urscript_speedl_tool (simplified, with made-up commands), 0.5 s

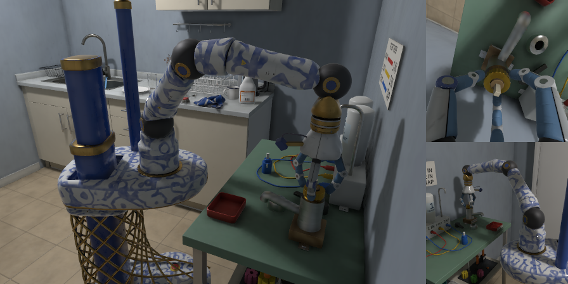R 243 366 594, 0 100 0, 49 0 87, 51, tips 0 -33 145, 30 17 146, -29 17 146. Base. Camera 501, 0 39 92, 100 -1 0

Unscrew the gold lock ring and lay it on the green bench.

speedl(in_tool([0.000, 0.001, 0.000, 0.00, 0.01, 2.01]), a=5)
rq_move(157)
set_thumb([0.000, -0.004, 0.002])
set_index([0.002, 0.002, 0.001])
set_middle([-0.002, 0.001, 0.001])
set_base([0.000, 0.000, 0.000])
